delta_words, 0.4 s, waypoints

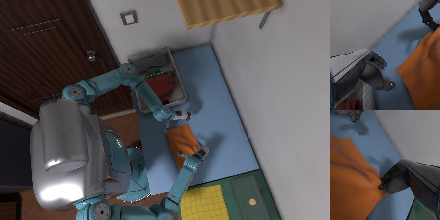R 122 1198 194, -1 100 0, 74 1 68, 2, tips 13 34 125, 20 51 125, 5 52 126. L 15 1156 388, 0 100 0, -95 0 -32, 55, tips 15 -12 124, 21 -81 125, 4 -82 125. Base. Camera 2044, -7 93 37, 100 7 0

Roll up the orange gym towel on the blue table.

R right 30 up 1 near 10 cw 12 tipright 1 close 2t505530488i500482491m500489494 L right 0 tipaway 0 open 1t500500500i500500500 B500500500
